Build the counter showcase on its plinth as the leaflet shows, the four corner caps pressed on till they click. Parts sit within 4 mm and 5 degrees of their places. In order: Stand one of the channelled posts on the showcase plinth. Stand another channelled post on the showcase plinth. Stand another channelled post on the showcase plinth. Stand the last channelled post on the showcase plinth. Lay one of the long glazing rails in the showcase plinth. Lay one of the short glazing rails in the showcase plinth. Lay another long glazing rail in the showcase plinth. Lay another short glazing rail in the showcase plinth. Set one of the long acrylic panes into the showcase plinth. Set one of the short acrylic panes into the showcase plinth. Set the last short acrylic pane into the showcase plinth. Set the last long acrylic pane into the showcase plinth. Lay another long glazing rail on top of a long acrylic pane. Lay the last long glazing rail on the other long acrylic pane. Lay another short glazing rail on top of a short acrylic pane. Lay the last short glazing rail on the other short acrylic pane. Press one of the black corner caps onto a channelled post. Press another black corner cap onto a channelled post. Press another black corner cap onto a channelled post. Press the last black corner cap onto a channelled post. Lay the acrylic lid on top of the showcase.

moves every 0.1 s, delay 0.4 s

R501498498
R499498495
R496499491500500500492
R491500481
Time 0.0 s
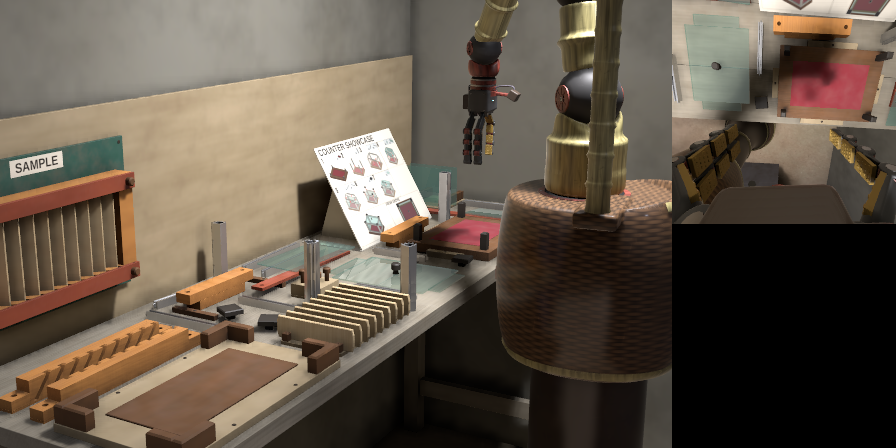C515 R593621846500600500543500590132e612474776

R486501471500500500477
R481503461
R478504455500500500468
R476506451
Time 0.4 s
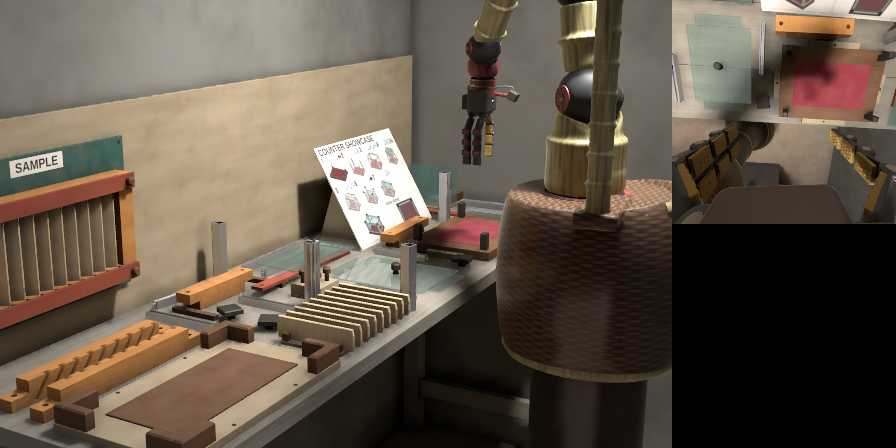C515 R590621841501600499543500590128e611474774

R476506450500500501470
R476507450
R476507450499500501473
R475507450499502501500
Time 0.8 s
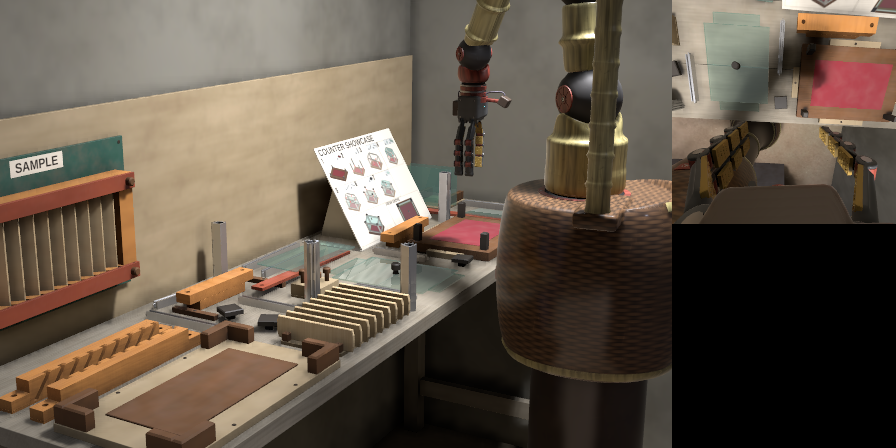C515 R582623826501600500544500590099e607471766

R475508450499504501484
R475508451499507501500
R475508451499510501500
R476508450499513501500
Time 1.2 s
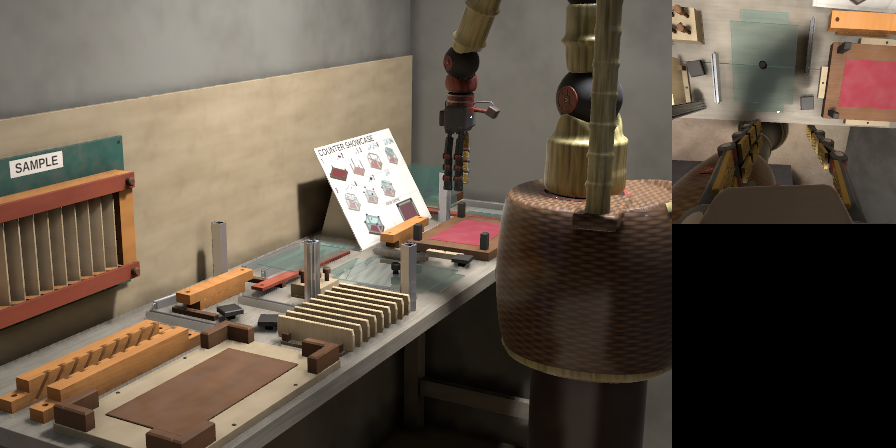C515 R572626806501600500545499590063e603469757

R475508450499514501500
R475509451499514501500
R475509451499514501500
R475508452499512501500
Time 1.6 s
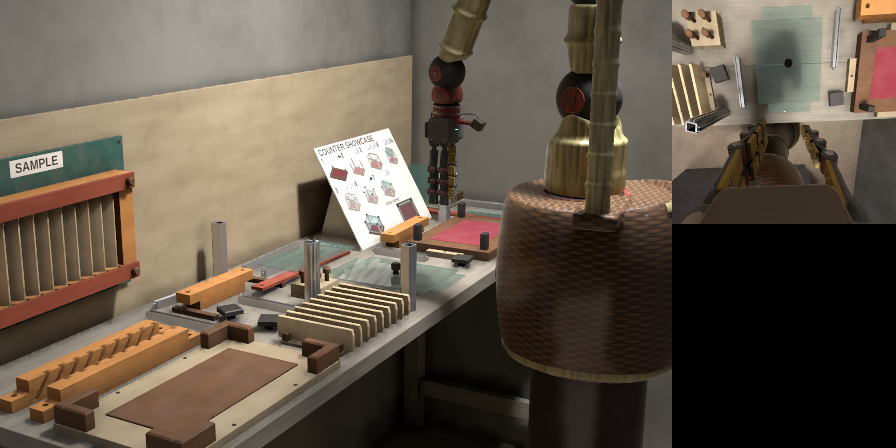C515 R561630786501600501556499583056e598469750

R475508452499509501500
R477507456499506501500
R480506461
R484504471
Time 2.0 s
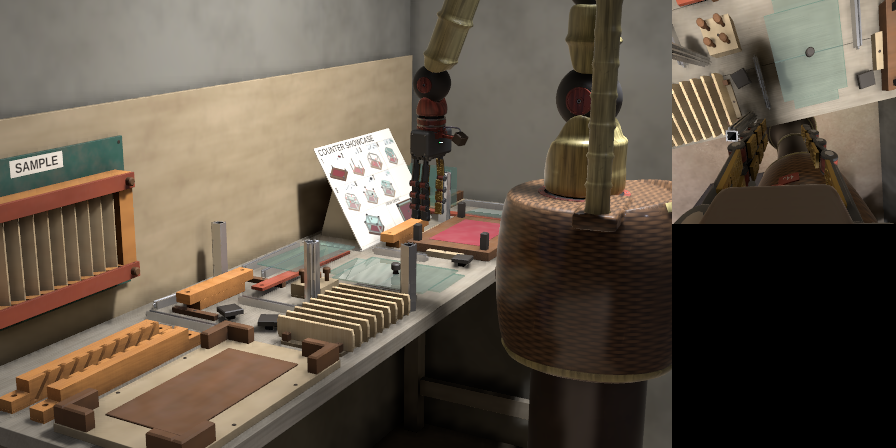C515 R549635763501600501572498570056e591471742

R490502481498501501500
R495500491
hold
hold
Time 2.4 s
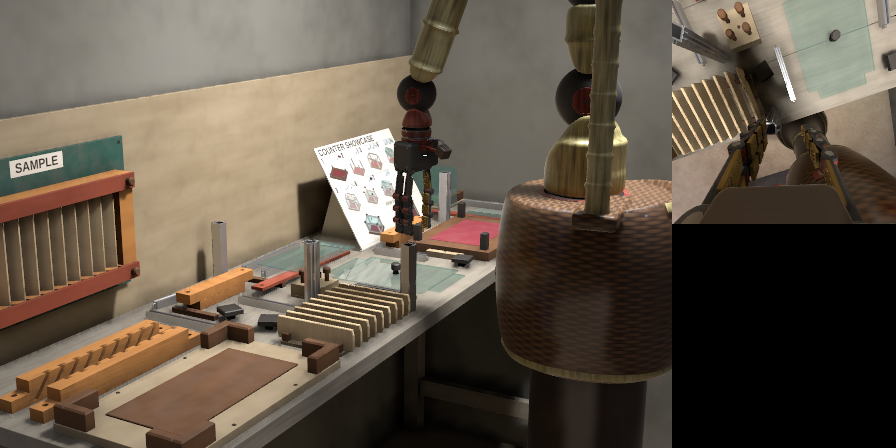C515 R541637750501600502574498567056e584473736

hold
R501499500
hold
R502498500
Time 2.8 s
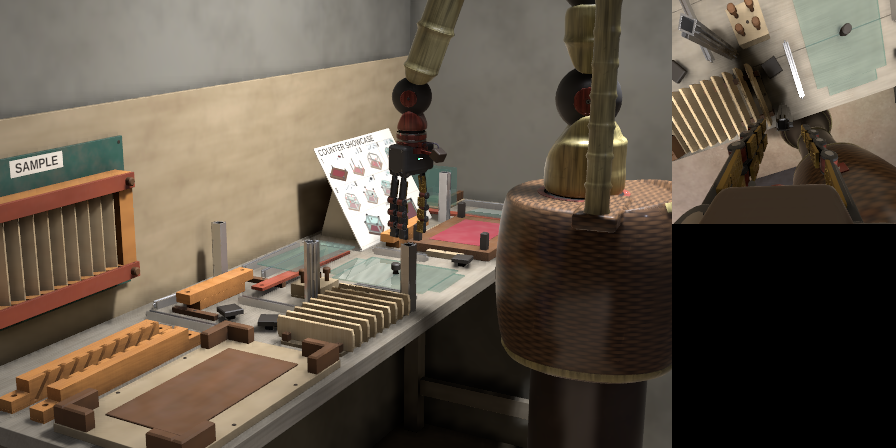C515 R540638747500600500575500566056e583473735

hold
R502498501
hold
hold
hold
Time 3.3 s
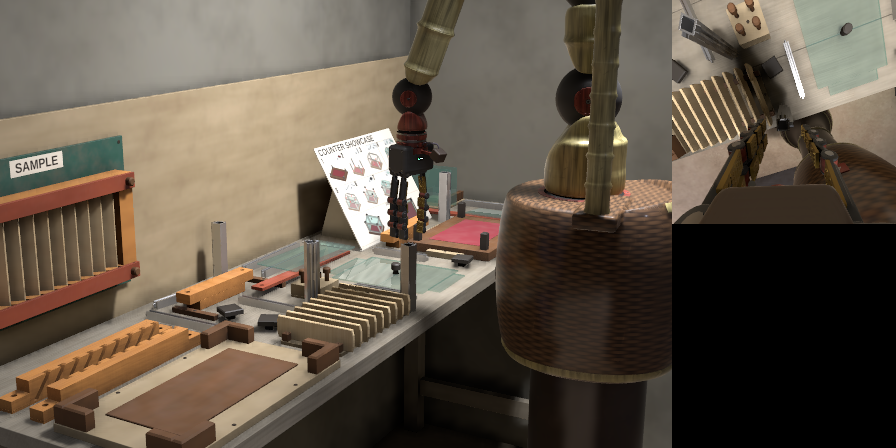C515 R540638747500600500575500566056e583473735

hold
hold
hold
hold
R502498501
hold
R502498501
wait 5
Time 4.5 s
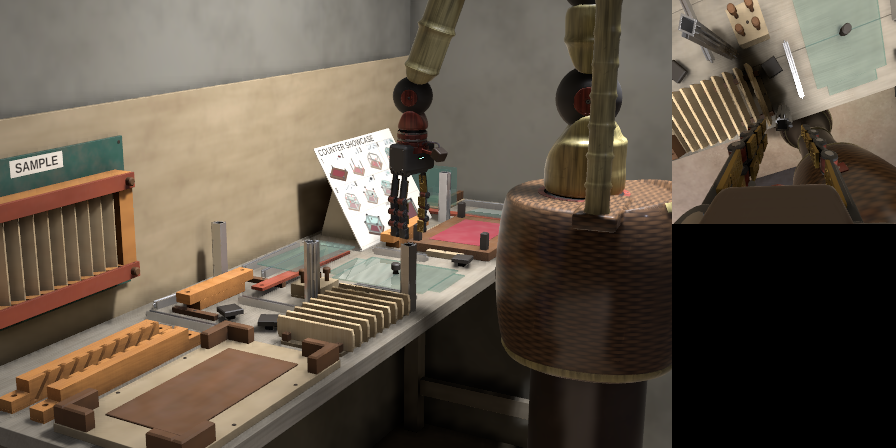C515 R540637747500600500575500566056e583473735

R501507501
R501515502
R501521502
R500522502500500501500
R502521501
R502517500
R502510500
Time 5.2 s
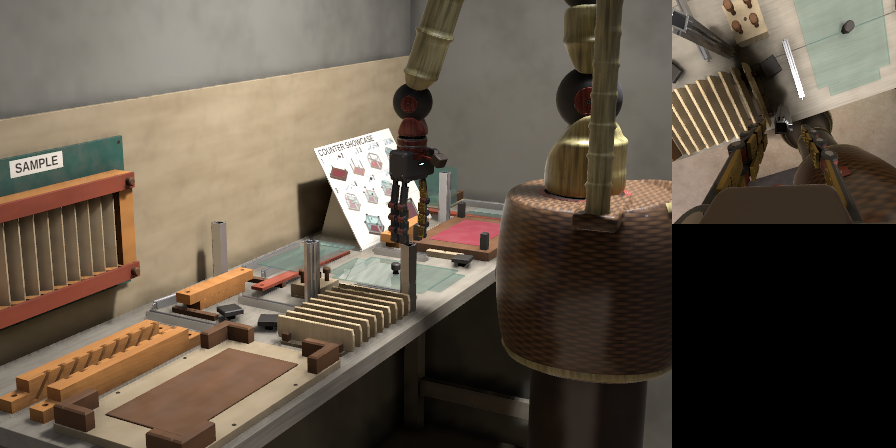C515 R540643748500600500575500566056e578476737

hold
hold
R501498500500500500460
R501498500500500500460
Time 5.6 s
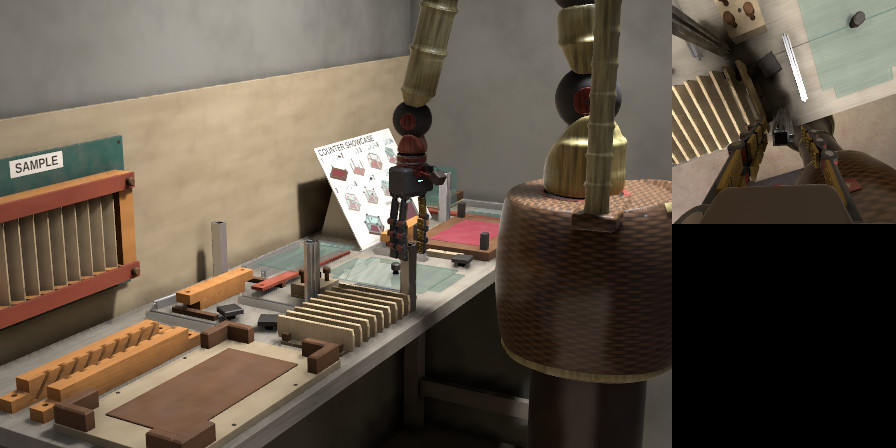C515 R540651748500600500575500566056e572482739

R501498501500500500460
hold
hold
R501499500500500500460
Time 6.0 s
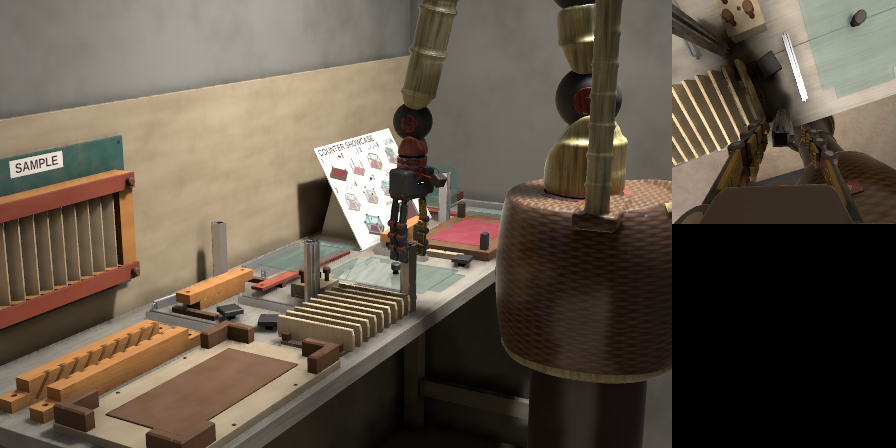C515 R540651748500600500575500566056e572482738

R501499500500500500460
R502499500500500500460
hold
hold
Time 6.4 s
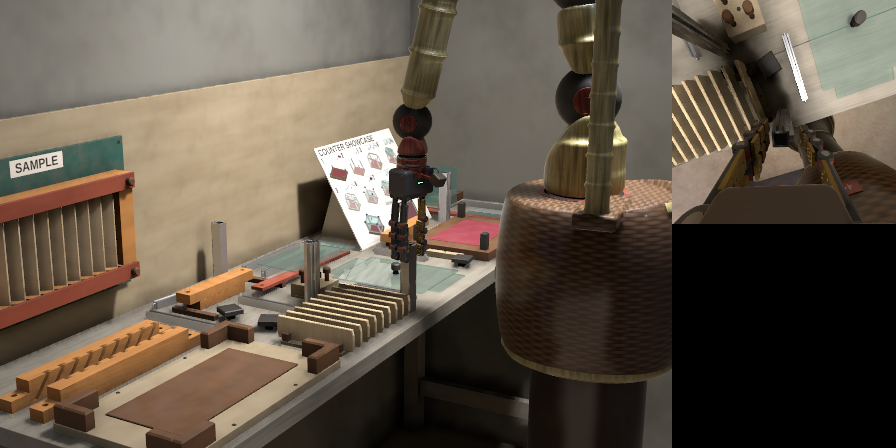C515 R540651748500600500575500566036e572482739

hold
hold
hold
hold
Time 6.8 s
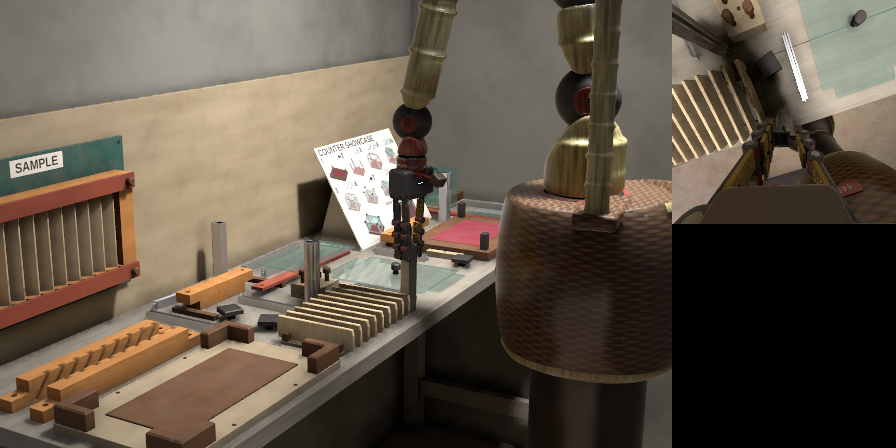C515 R540651748500600500575500566030e572482738

R501493500
R501486501
R501476501
R503469502
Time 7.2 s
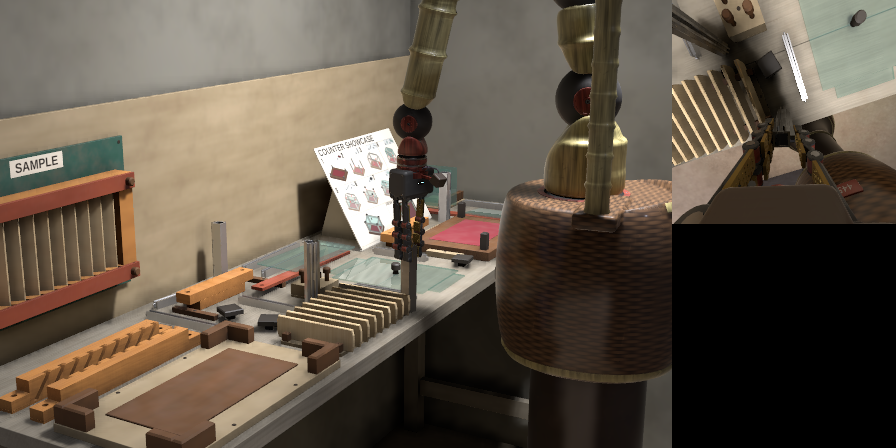C515 R540651748500600500575500566030e572482739

R506465507
R510466514
R516469524500498500500
R521472534500495500500
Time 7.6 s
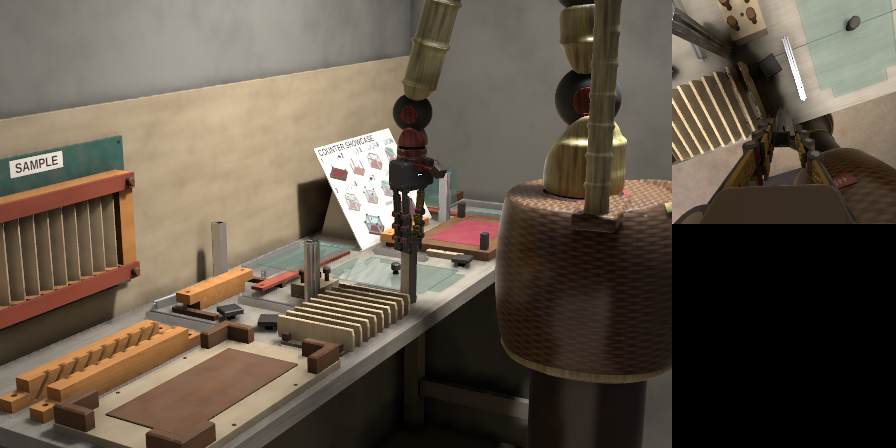C515 R540643748500600500575500566030e579476737

R525476541501491500500
R527479545501487499500
R528483547501485499500
R527486549501485499500
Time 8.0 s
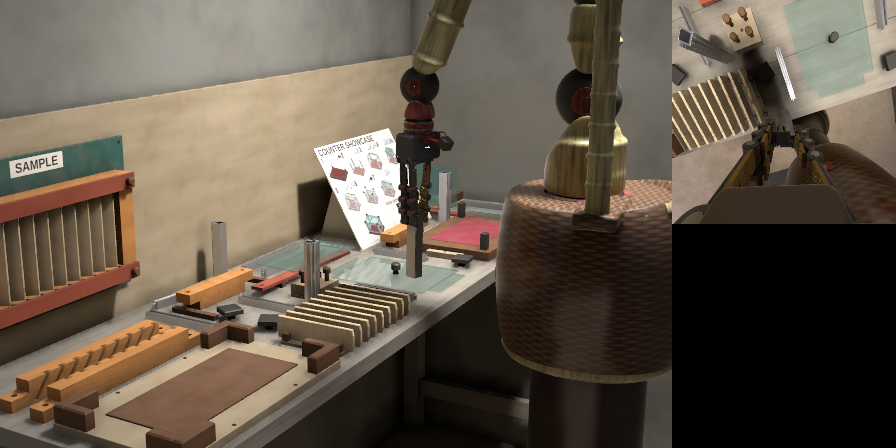C515 R546630757499600499573501569030e593469737

R527489550501484499500
R528490551502483499500
R528492551502483499500
R528494550501482499500
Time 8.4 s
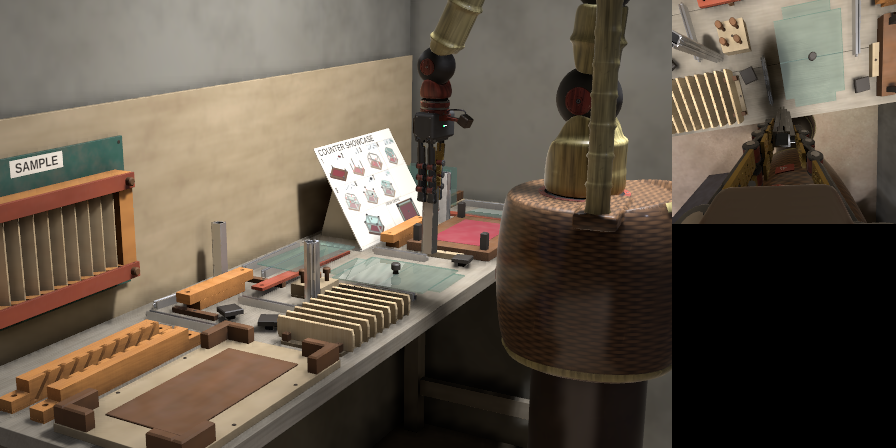C515 R557623775499600499558502581030e603466741

R527495550501482499500
R527496551501482499500
R528498551502481499500
R528499550502481500500
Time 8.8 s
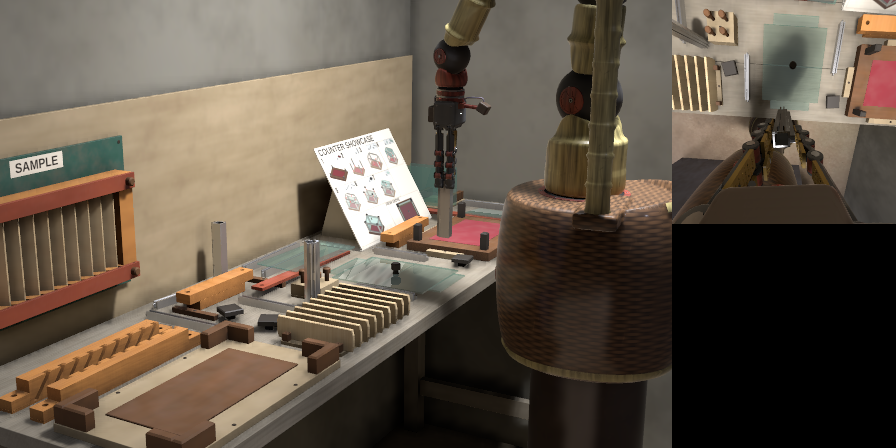C515 R568620796499600499537501593030e607466748

R528499549501481500500
R527499550501481499500
R527500550502480499500
R527502550502480499500
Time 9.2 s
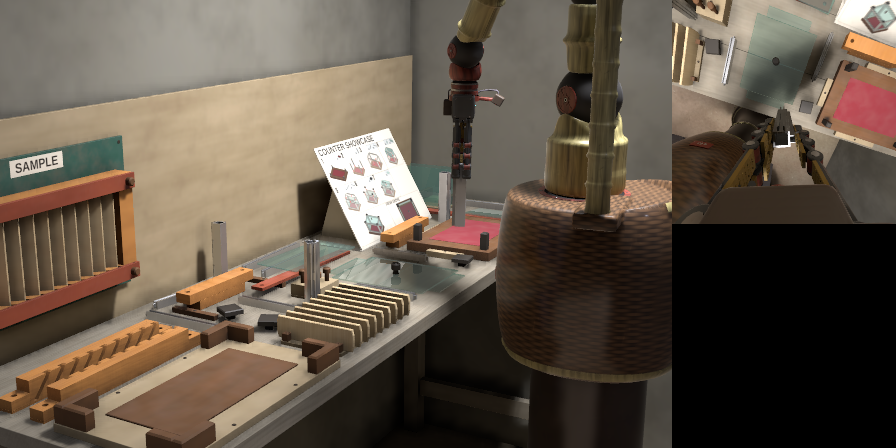C515 R580619819499600499508501600030e609468758

R528502549501481499500
R528502549501481500500
R528502549501481500500
R529503548501481500500
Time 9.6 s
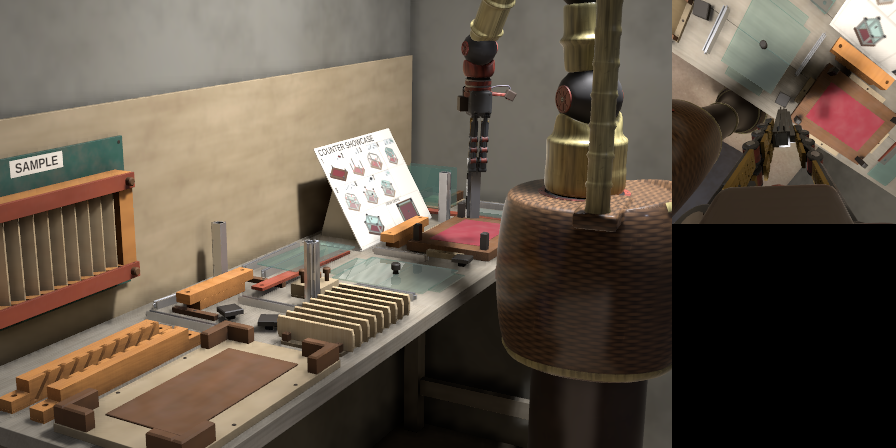C515 R590620837499600499484501599030e611472770

R529504548502481499500
R529504548502482499500
R529504547501482499500
R529505547501482500500
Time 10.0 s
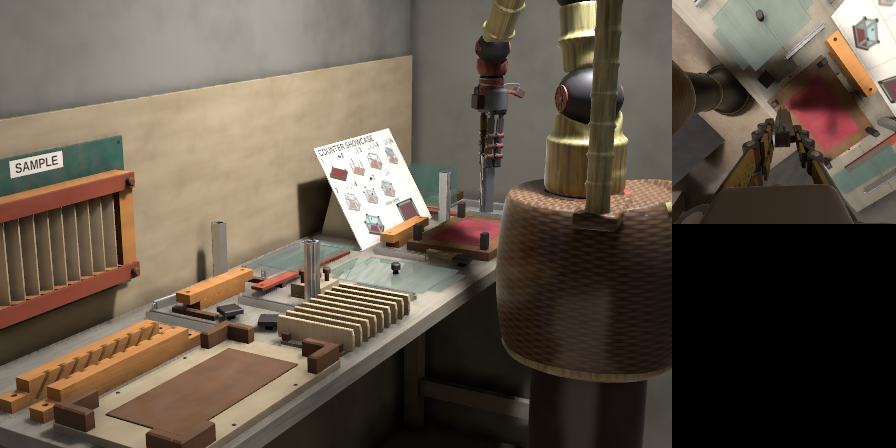C515 R601621857499600498459501591030e615479783

R530505547501483500500
R531506546501484500500
R531506545502485500500
R531507542502486500500
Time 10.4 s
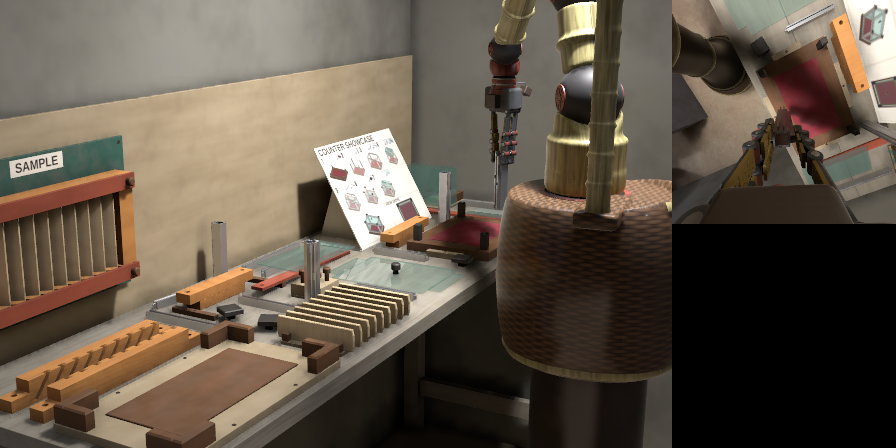C515 R613624877500600498437501578030e620487796

R528507537502487499500
R524508530501489499500
R516507520501492499500
R510505511501496500500
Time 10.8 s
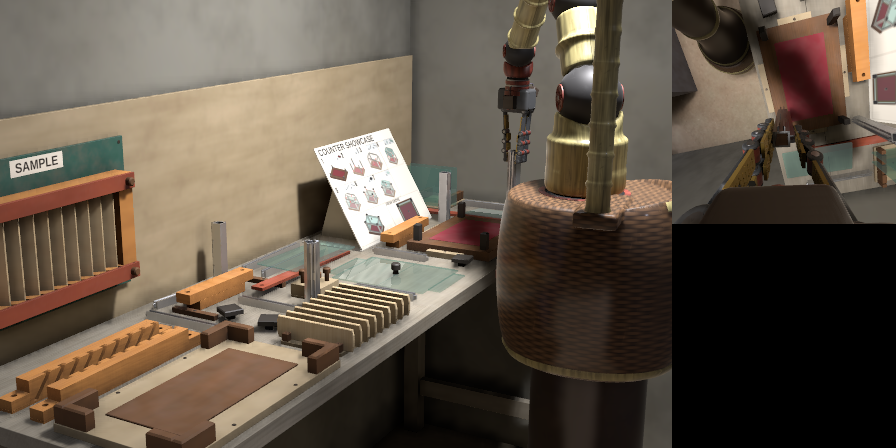C515 R626627896499600499422500562030e626498808

R505501504
hold
hold
hold
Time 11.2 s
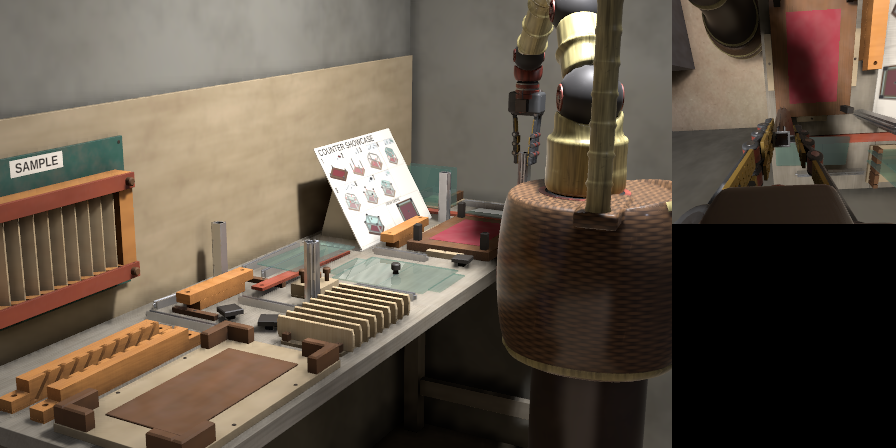C515 R634631906500600499415500552030e630507815

hold
hold
R499498497
hold
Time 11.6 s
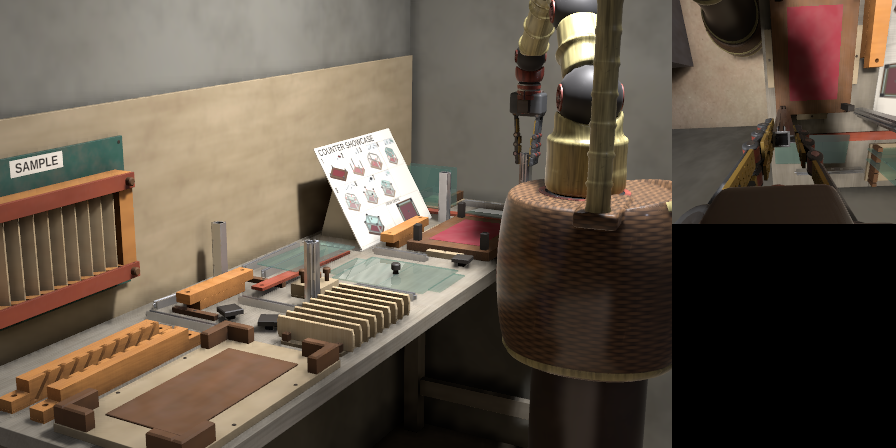C515 R634631906500600500415500552030e630507815

hold
hold
hold
hold
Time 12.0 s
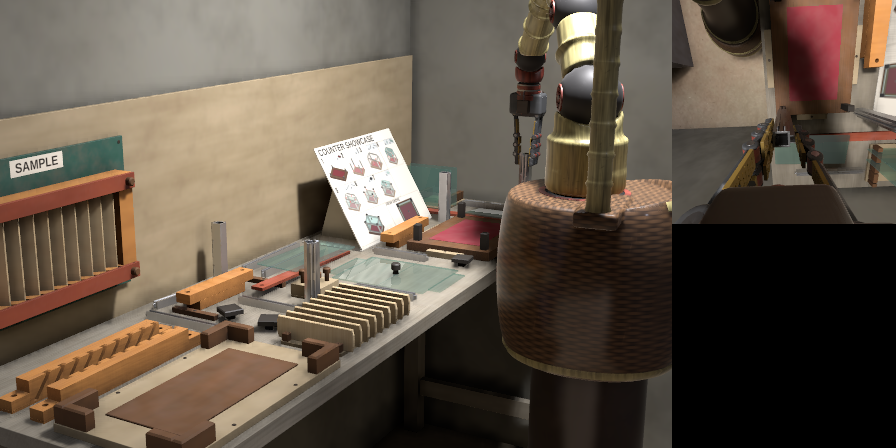C515 R634631906500600500415500552030e630507815

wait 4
R500501497500499500500
R500505497
R500507497
R501508499
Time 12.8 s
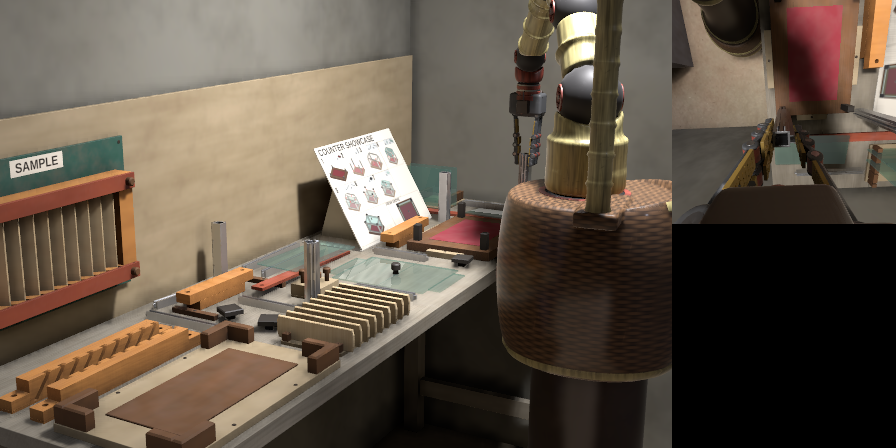C515 R634631906500600500415500552030e630507815

R501511499
R501515498
R500516498
R500515498
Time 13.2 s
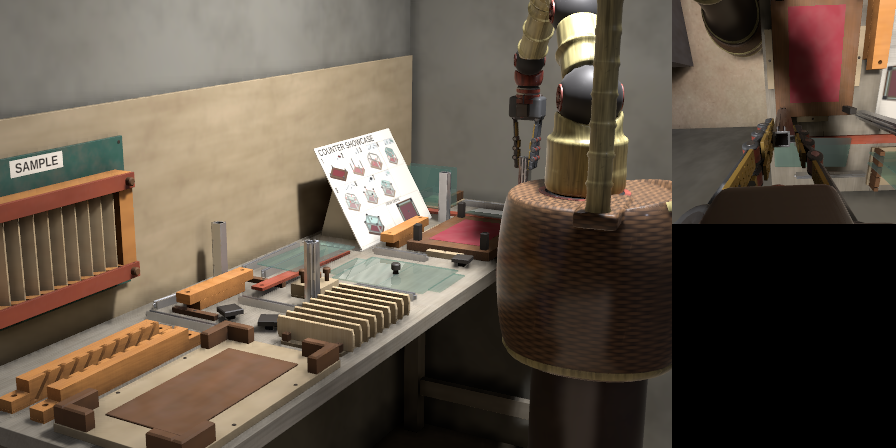C515 R633634906500600499414500552030e630508816

R500513498
R501510498
R501505498
hold
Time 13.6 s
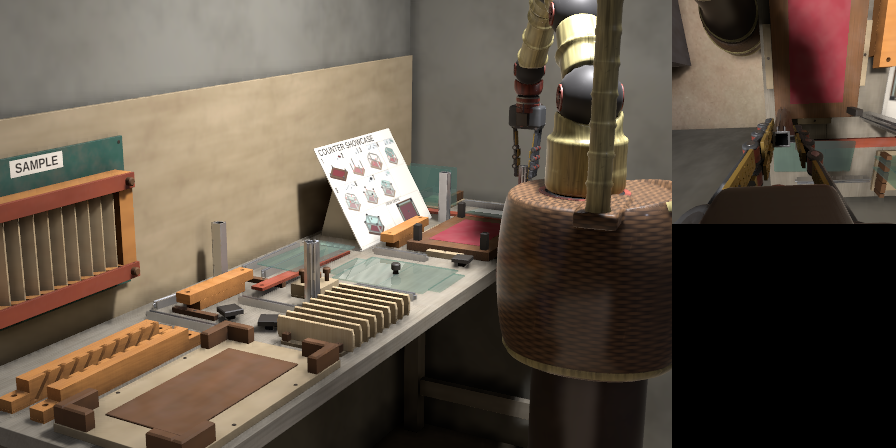C515 R633641906500600499414500552030e630512818

hold
R500499498500500500515
R500498498
hold
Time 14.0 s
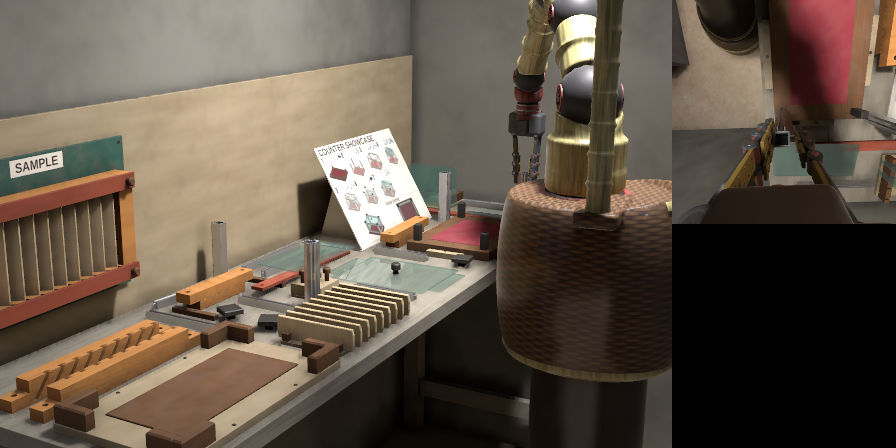C515 R634644906500600499414500552030e630514819

hold
hold
hold
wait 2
R501498499
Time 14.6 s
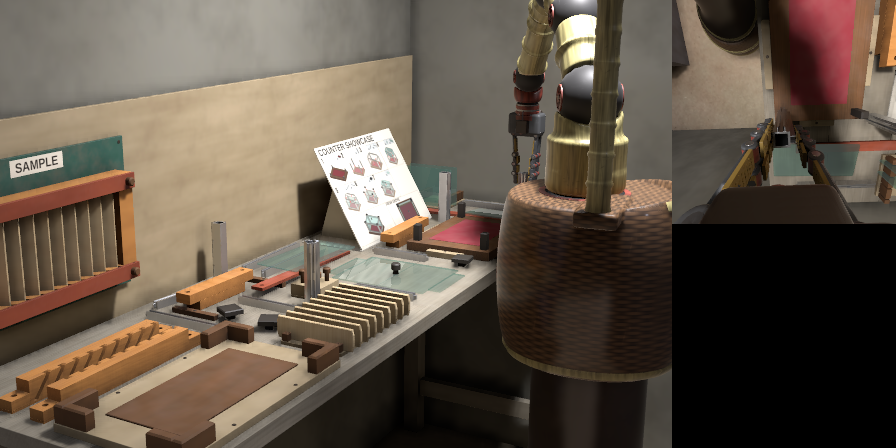C515 R633644905500600499414500552042e630514819

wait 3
R500492498
R500485498
R500474498
R500469498
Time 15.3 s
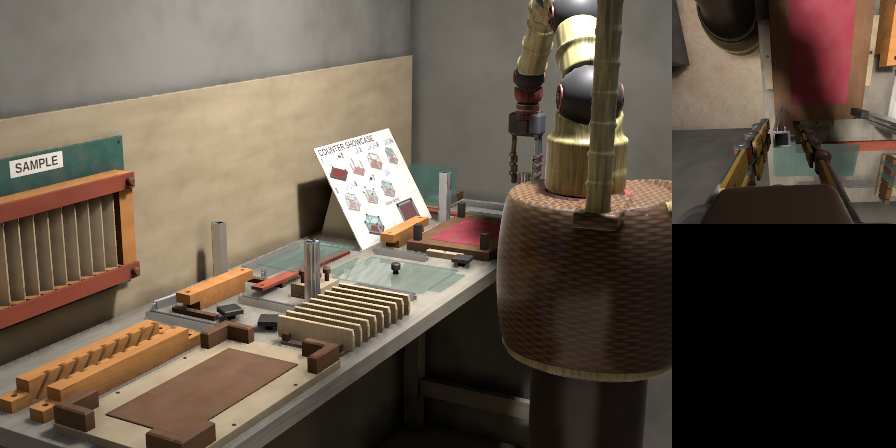C515 R634644906500600499414500552045e630514819

R497469501500502501500
R493475504500505501500
R487484510501510502500
R482491514501514504504
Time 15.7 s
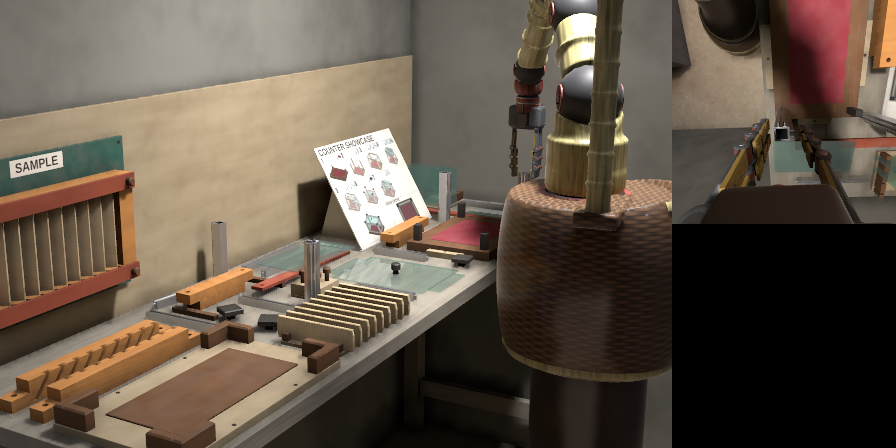C515 R633636906500600500414500552045e630509816

R478497516501517505500
R477499517501518505506
R477498517501519505500
R478499516501519506508
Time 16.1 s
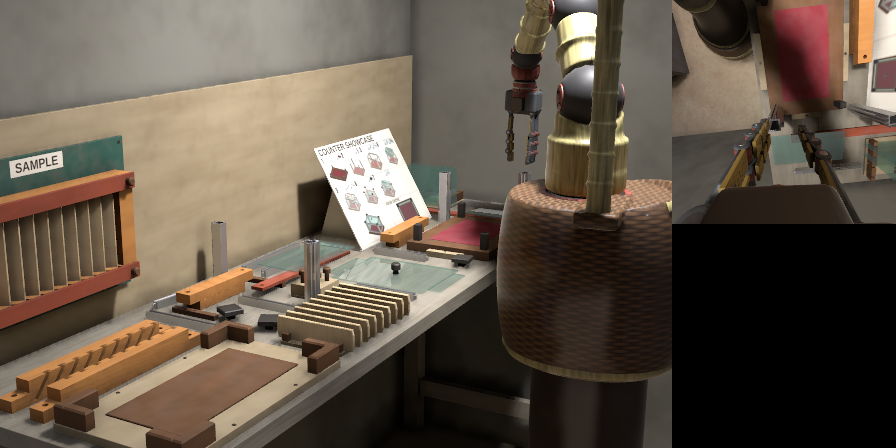C515 R628629910497600501422497562045e628508816

R478500515501519506500
R479500515501519506500
R479500515500519506500
R480500515500519506503
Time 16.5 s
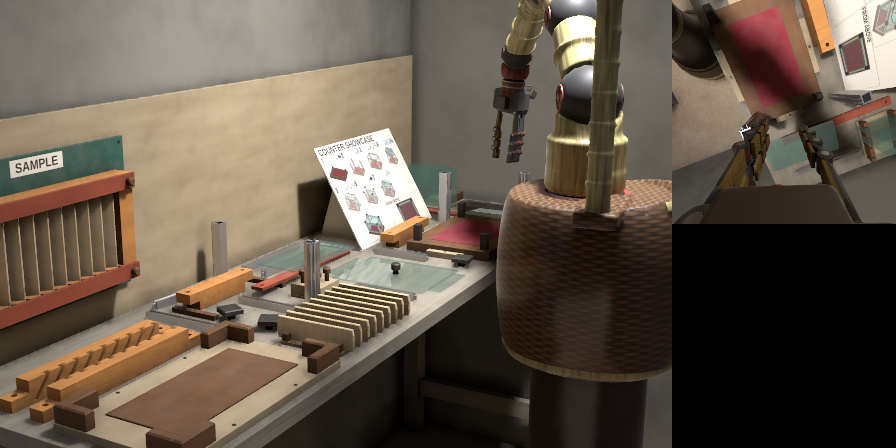C515 R619630917490599503441492581053e625513820

R480501514499519507500
R479500514499519507500
R479500514499519507500
R479501515499518507500
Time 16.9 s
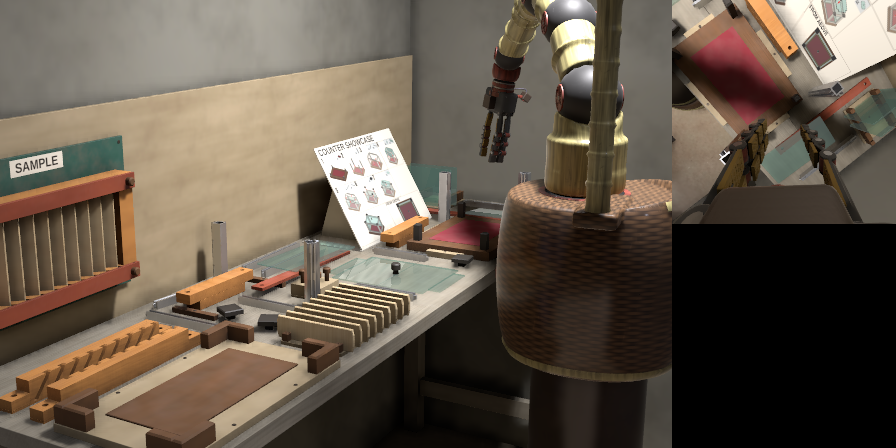C515 R610631924484599506466489593056e623519823

R479502514498518507500
R479503515497518507500
R477503516497518507500
R477505516497518507500
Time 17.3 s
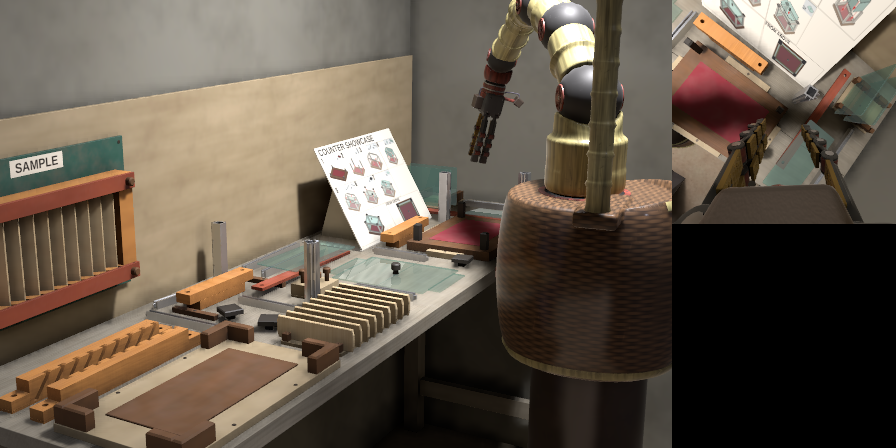C515 R601632931477597510494489599056e621525826

R477505515498517507500
R479505514498516507500
R484503511498512506500
R489502507499508504500
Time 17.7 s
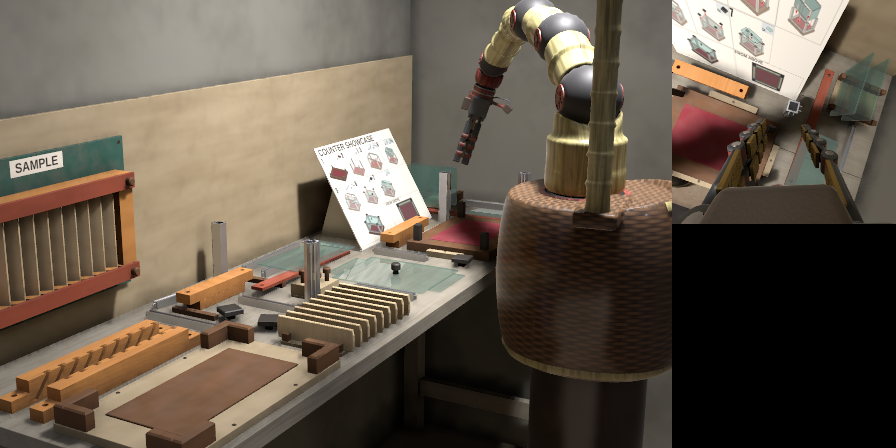C515 R592634938471595512521494598056e618534829

R495500502500504502500
R498498499
hold
hold
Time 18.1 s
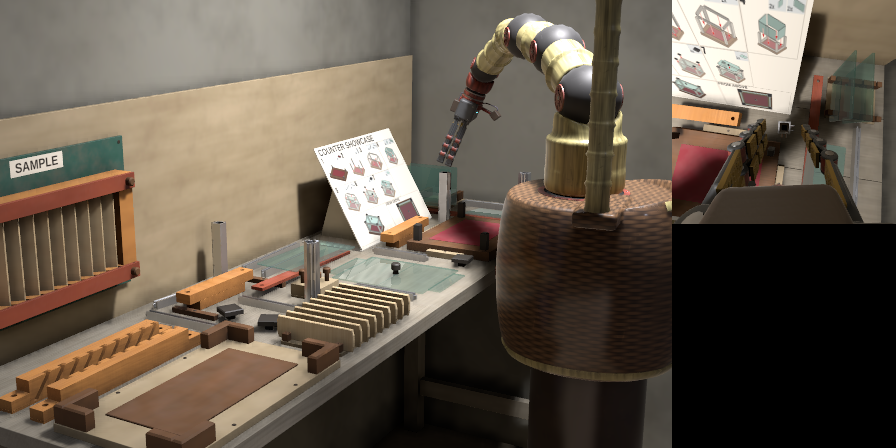C515 R584637944466593514538500592056e617543832

hold
hold
R501497497
R501497496
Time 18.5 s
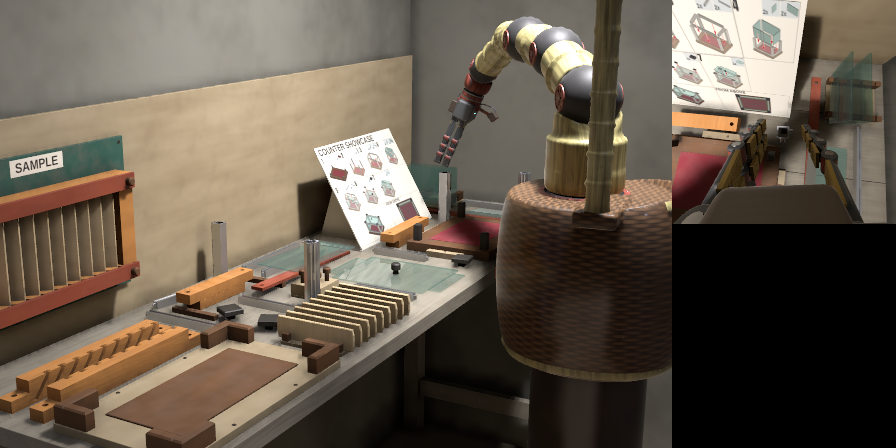C515 R584637945466593515539500592056e616544832

hold
R501498497
hold
hold
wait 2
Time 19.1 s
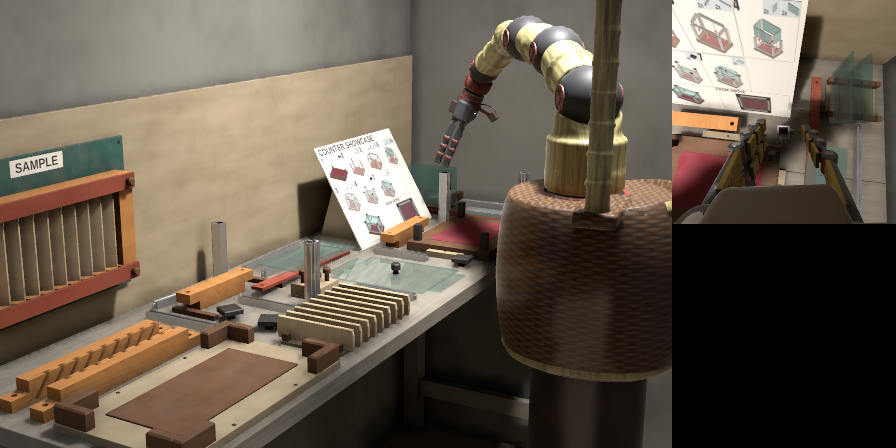C515 R584637944466593515539500592056e616543832

hold
hold
hold
R500497497
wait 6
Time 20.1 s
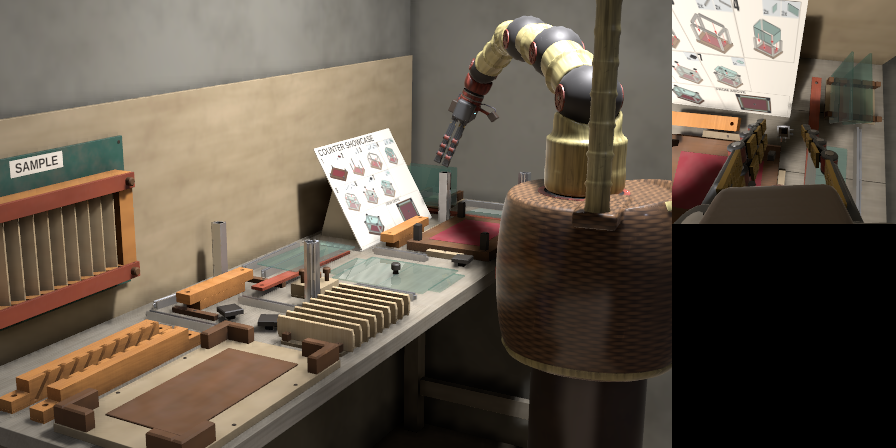C515 R584637944466593515539500592056e616543832

R501507497500504500500
R502517498500507500500
R501525497
R501524499500502500500
R501524498
R501520498
R501511497
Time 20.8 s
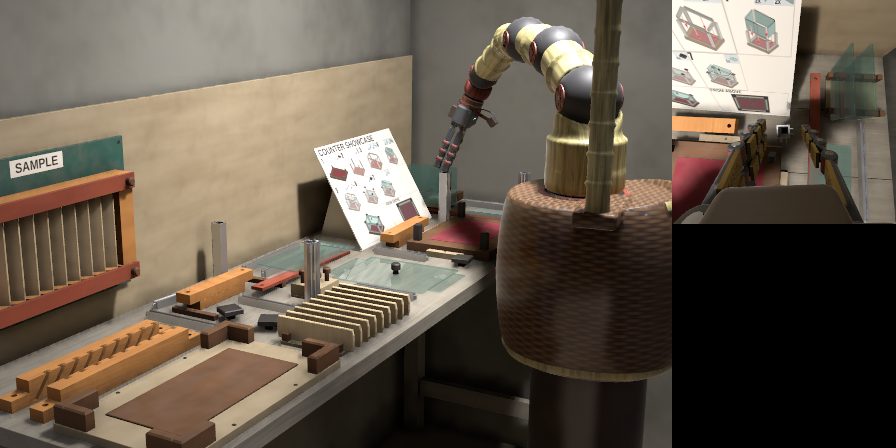C515 R584643944467593517545500589056e616545832

hold
hold
R500497497500500500460
R500498497500500500460
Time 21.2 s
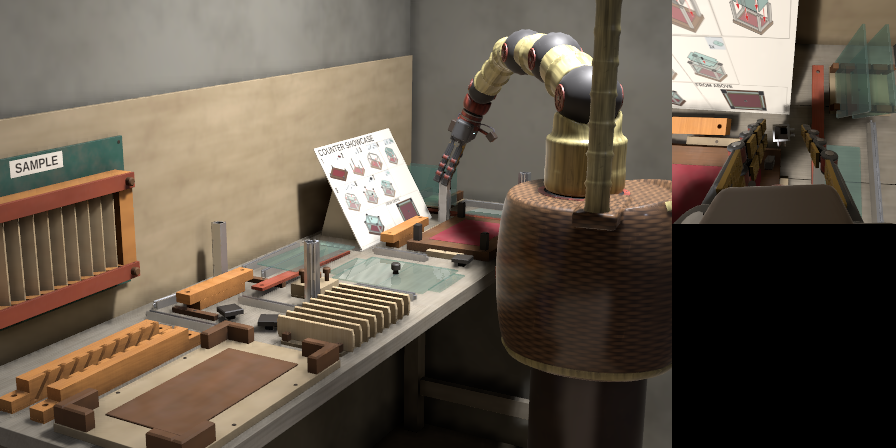C515 R584652945467593516545500589056e616552833

R500498497501500500460
hold
hold
R501497498500500500460
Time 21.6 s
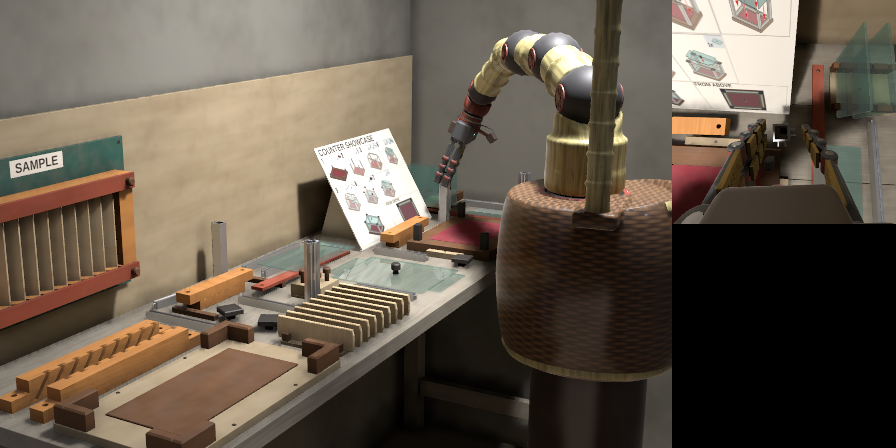C515 R584652944467593516545500589056e616552833

R501497498500500500460
R501498498500500500461
hold
hold
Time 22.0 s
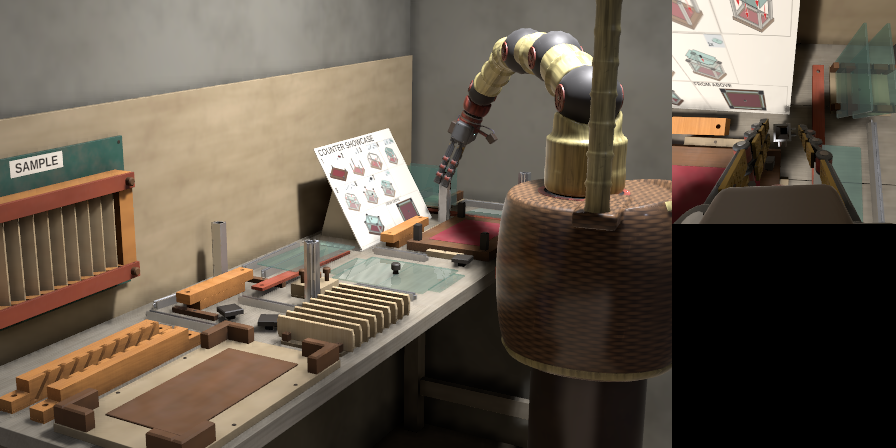C515 R584652944467593517545500589039e616551833

hold
hold
hold
hold
